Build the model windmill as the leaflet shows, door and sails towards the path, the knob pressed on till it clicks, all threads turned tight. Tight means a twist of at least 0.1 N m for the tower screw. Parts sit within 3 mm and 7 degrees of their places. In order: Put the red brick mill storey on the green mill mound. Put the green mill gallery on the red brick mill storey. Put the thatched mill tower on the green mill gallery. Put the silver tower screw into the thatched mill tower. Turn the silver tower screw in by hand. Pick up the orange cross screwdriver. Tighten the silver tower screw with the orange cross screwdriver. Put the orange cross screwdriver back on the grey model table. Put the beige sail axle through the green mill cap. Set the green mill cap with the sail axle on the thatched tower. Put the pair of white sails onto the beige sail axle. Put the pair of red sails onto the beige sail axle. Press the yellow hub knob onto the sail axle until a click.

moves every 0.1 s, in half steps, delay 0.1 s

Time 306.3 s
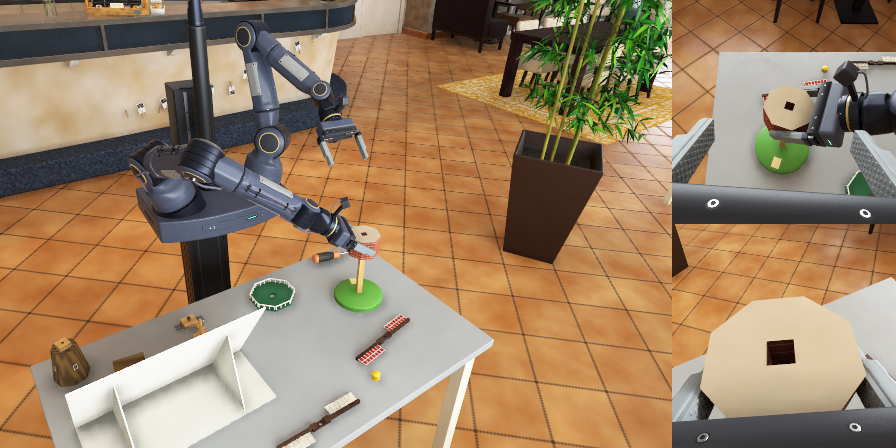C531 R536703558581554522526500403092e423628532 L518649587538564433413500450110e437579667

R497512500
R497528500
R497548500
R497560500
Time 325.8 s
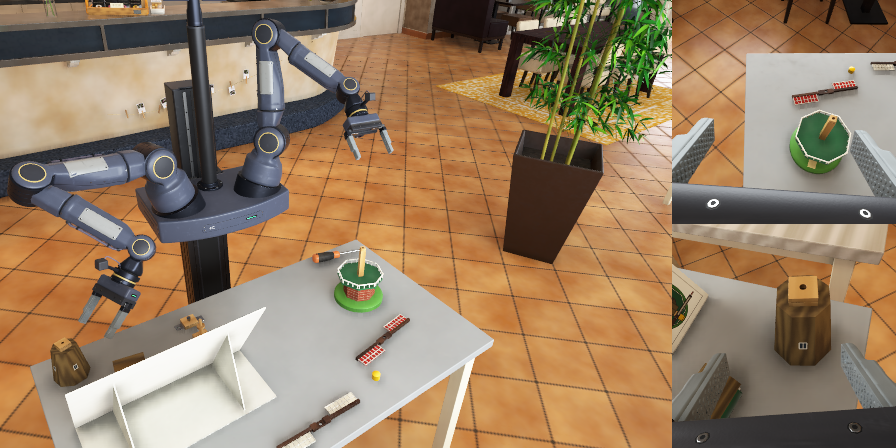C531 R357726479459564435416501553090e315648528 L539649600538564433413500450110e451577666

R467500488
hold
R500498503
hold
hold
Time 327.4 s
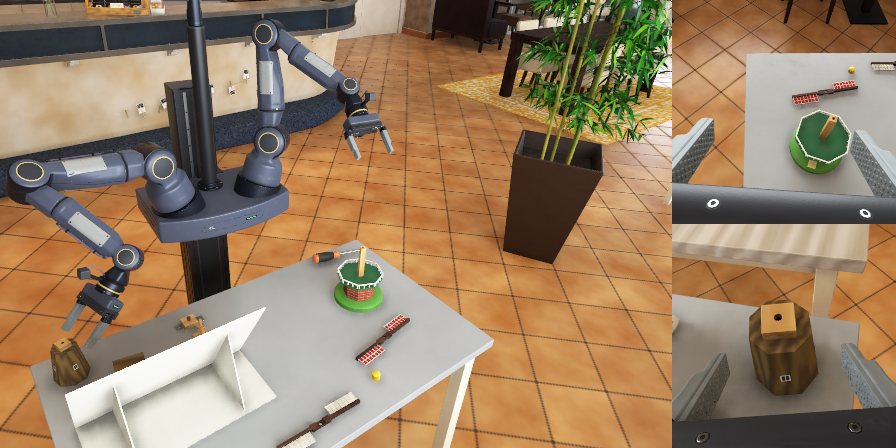C531 R349729474455564438419500559090e313649530 L539649601538564433413500450110e451577666

R476530465
R480522475
R486516483
R494508492
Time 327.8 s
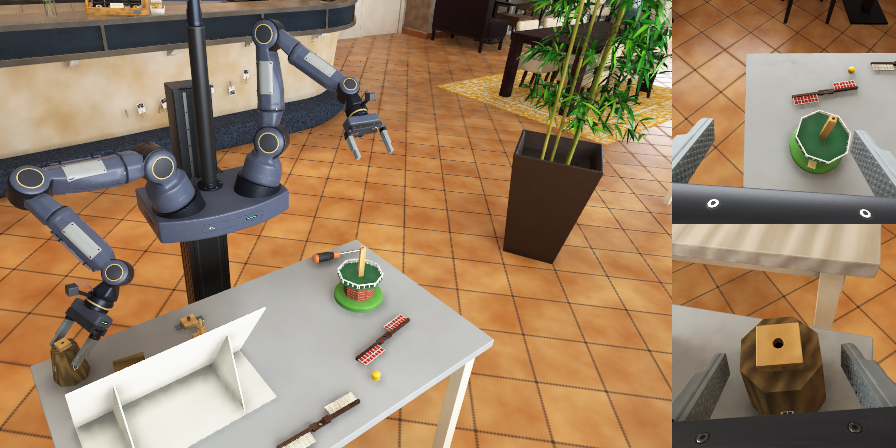C531 R344736466455564438419500559090e312653530 L539649600538564434413500450110e451577666

hold
hold
hold
R500498503499500501460
R500498503500500500460
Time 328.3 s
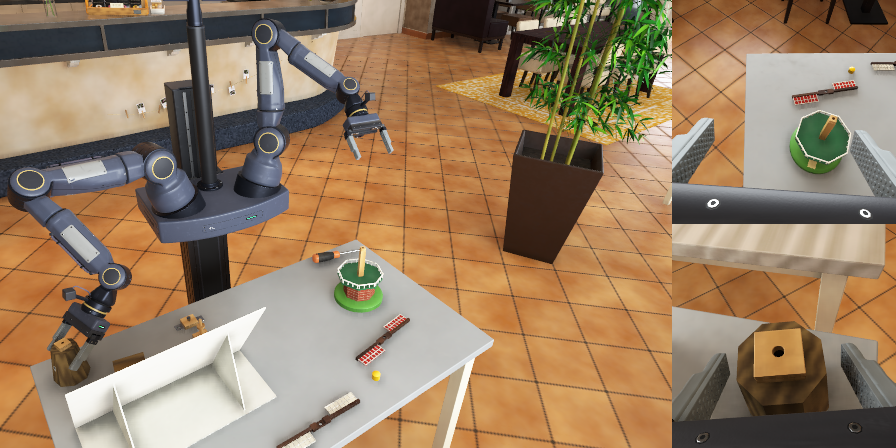C531 R343737465455564438419500558090e312653530 L539649600538564434413500450110e451577666

R500498503500500500460
R499498501500500500460
R500498503500500500460
R500498503500502500490
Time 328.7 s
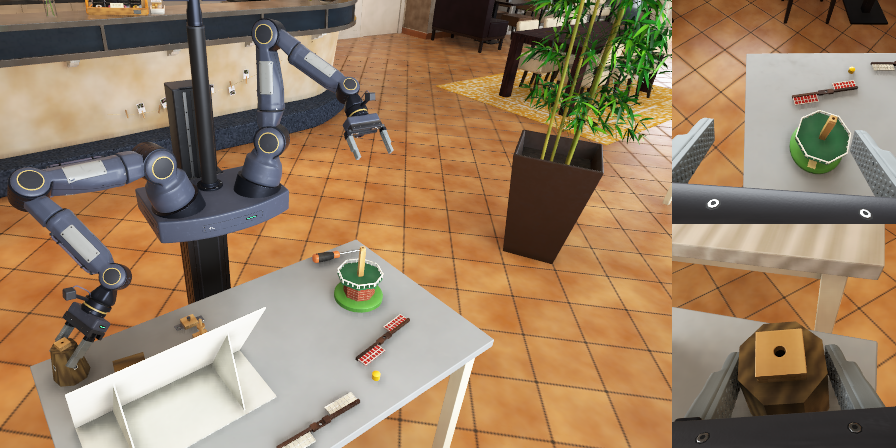C531 R343737465455564438419500558064e312653530 L539649600538564434413500450110e451577666

R500498503500502500490
R500498500500500500490
hold
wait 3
R501482501
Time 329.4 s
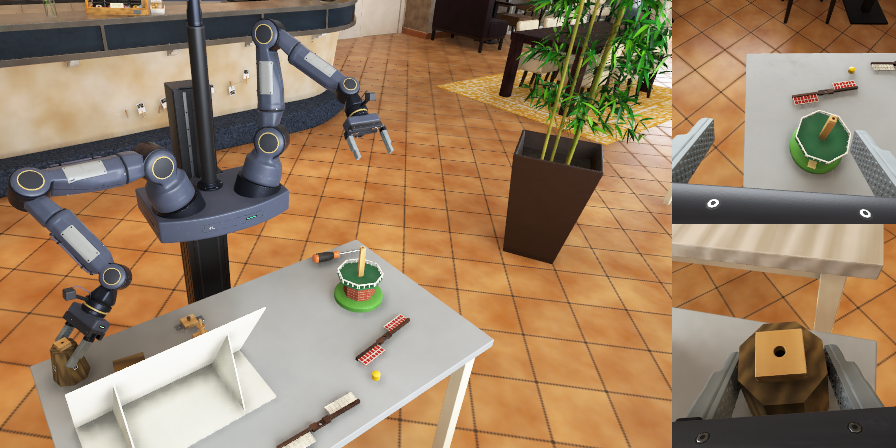C531 R343737465455564438419500559064e313653530 L539649600538564434413500450110e451577666

R504466504500498500500
R521452518506492500500
R541446535511482500500e495450514
R570458554517470500500
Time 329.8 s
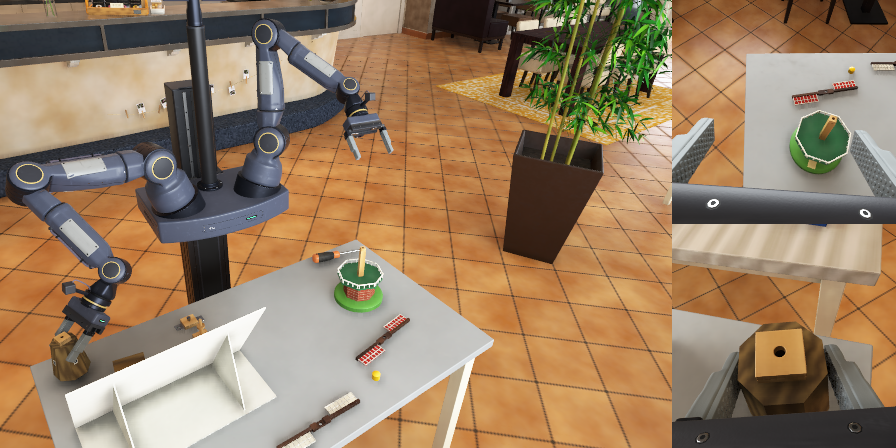C531 R345731466457565438418499557064e312648531 L539649600538564434413500450110e451577666

R590478568523460500500
R606484572524454498500
R605484569523454500500
R608482567521454498500e525474486
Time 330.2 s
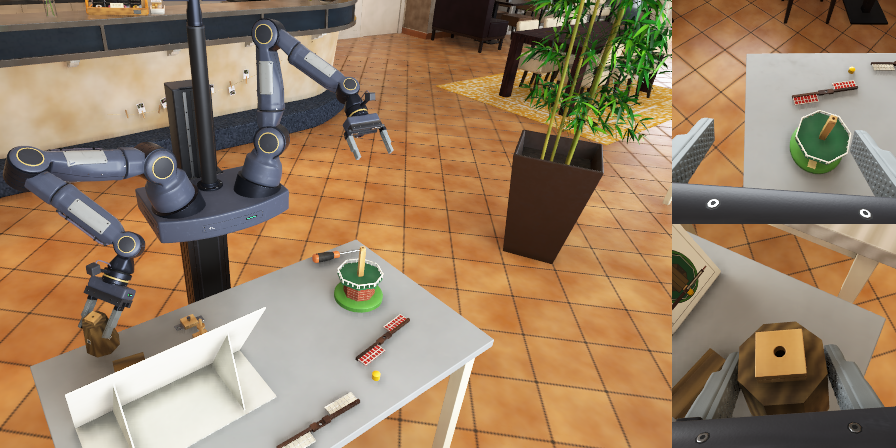C531 R363725479474575439405493532064e314638531 L539649600538564434413500450110e451577666

R611478564520452497500e530478484
R612476559517450497500e535480481
R614474558517450497500e538480478
R615474559516450496500e542484477
